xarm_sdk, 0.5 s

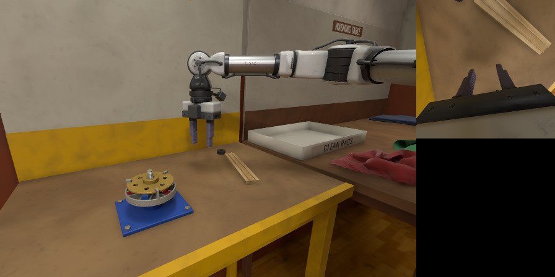R 733 307 93, 0 0 -100, -69 -72 0, 47. Base. Camera 137 385 265, 95 -16 -26, -17 -99 0
arm.set_servo_cartesian([732.6, 306.6, 92.7, 179.9, 0.2, -43.6])
arm.set_gripper_position(360)
base.move(0.0, 0.0, 0.0)

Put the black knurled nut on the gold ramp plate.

arm.set_servo_cartesian([834.3, 235.7, 67.1, 179.9, -0.2, -23.2])
base.move(-0.1, -0.2, 0.0)
